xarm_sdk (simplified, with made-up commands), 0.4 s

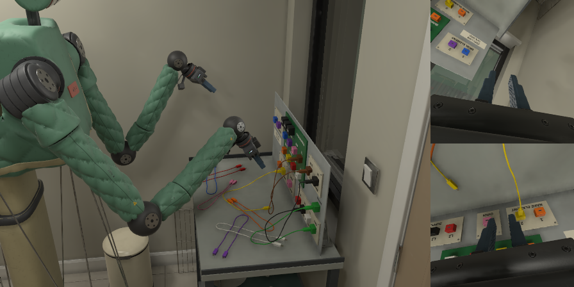R 830 71 147, 55 3 -84, -5 100 0, 23. L 662 403 367, 72 8 -69, -30 93 -20, 24. Base. Camera 501 -1434 983, 8 90 -44, 99 -10 -2
right.set_servo_cartesian([830.0, 71.5, 147.2, 179.9, 33.2, -177.2])
right.set_gripper_position(181)
left.set_servo_cartesian([662.4, 402.7, 367.2, -163.5, 43.9, -150.4])
left.set_gripper_position(189)
base.move(0.0, 0.0, 0.0)

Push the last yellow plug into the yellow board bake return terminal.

right.set_servo_cartesian([801.1, -23.3, 152.3, 179.9, 33.0, -172.7])
left.set_servo_cartesian([663.0, 401.9, 367.2, -163.5, 43.9, -150.4])
